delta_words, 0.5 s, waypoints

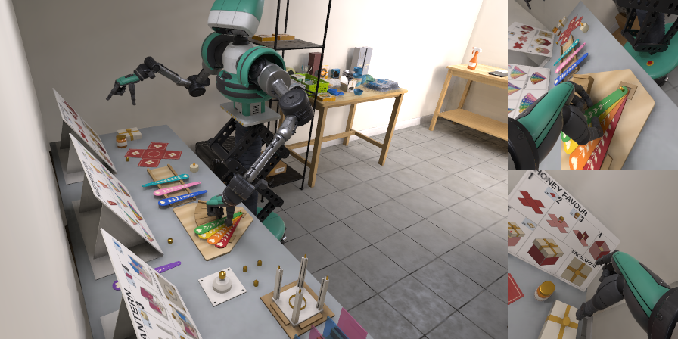R -594 539 1553, -28 95 -12, -84 -30 -45, 72, tips 15 -12 123, 15 106 124, 6 44 75, -10 40 67, -21 39 59. L -66 734 928, -4 100 -6, 61 -2 -79, 13, tips 18 -27 107, 17 -65 108, 6 -45 63, -10 -43 56, -22 -42 51. Base. Camera 747, 3 49 87, 100 -6 0

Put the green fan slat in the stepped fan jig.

R right 0 close 1t500500500i500500500m500499500r500500500l500500500 L left 1 down 1 away 1 cw 1 close 1m500501501r500500500l501501500
